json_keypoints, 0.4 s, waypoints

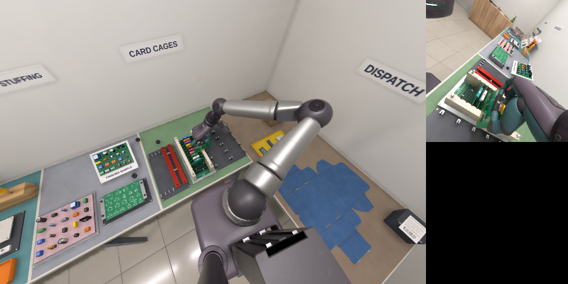R 420 43 172, 1 1 -100, -15 99 1, 22, tips 17 21 107, 17 71 108, 6 46 62, -10 43 56, -22 42 50. Base. Camera 8 128 824, 52 -19 -84, -34 -94 0
{"arm": {"points": [419.7, 41.6, 292.3, 423.5, 22.4, 172.1, 417.1, 64.3, 172.6], "thumb": [16.7, 21.0, 106.7], "index": [16.7, 71.3, 107.7], "middle": [6.5, 45.5, 62.5], "ring": [-10.0, 43.1, 55.5], "little": [-21.9, 42.0, 50.4]}, "base": [0.0, 0.0, 0.000]}

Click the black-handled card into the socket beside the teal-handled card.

{"arm": {"points": [365.0, 82.2, 272.3, 367.2, 71.5, 152.1, 363.1, 98.1, 152.6], "thumb": [17.3, 28.1, 104.7], "index": [17.7, 63.9, 105.4], "middle": [6.5, 45.5, 62.4], "ring": [-10.3, 42.6, 55.6], "little": [-21.3, 41.5, 50.8]}, "base": [0.2, 0.1, 0.000]}
